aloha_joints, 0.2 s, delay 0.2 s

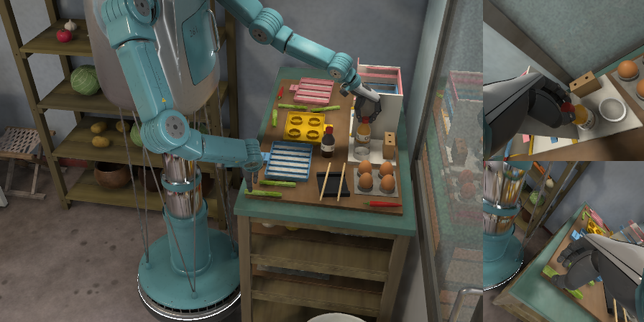R joints 29 33 -74 78 82 -41 -72, 296 -108 835, 0 0 -100, -10 100 0, 28, tips 15 25 125, 24 68 125, 6 68 125. L joints 44 6 -28 35 -2 -45 45, 615 237 922, 1 0 -100, -94 -33 0, 18, tips 16 -28 124, 24 -61 125, 7 -62 125. Torso joints 517. Base. Camera 640 -1298 1836, -24 77 -59, 96 28 -3
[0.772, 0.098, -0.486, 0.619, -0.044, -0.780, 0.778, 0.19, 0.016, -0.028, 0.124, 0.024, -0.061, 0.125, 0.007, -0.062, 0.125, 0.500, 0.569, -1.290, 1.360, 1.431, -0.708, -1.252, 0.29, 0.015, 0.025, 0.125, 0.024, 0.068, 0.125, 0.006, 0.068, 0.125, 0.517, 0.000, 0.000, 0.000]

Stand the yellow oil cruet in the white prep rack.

[0.752, 0.115, -0.480, 0.700, -0.035, -0.836, 0.767, 0.24, 0.016, -0.026, 0.125, 0.024, -0.063, 0.126, 0.007, -0.065, 0.125, 0.472, 0.520, -1.276, 1.244, 1.482, -0.690, -1.366, 0.22, 0.015, 0.030, 0.125, 0.024, 0.064, 0.125, 0.006, 0.064, 0.125, 0.517, 0.000, 0.000, 0.000]
